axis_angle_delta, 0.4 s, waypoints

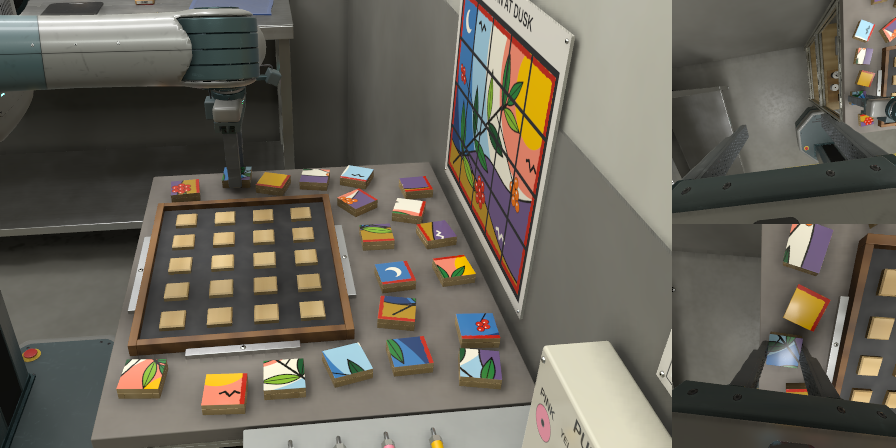R 490 45 21, 0 0 -100, -7 -100 0, 53. L 527 343 311, 0 0 -100, 0 -100 0, 128. Base. Camera 569 -1169 673, 8 84 -54, 100 -10 0

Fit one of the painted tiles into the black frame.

right position: -0.4 -5.3 3.9; rotation: 0.00 0.02 -1.00 20.5; gripper: 4.7
left position: 0.0 0.0 0.0
base: 0.0 0.0 0.0
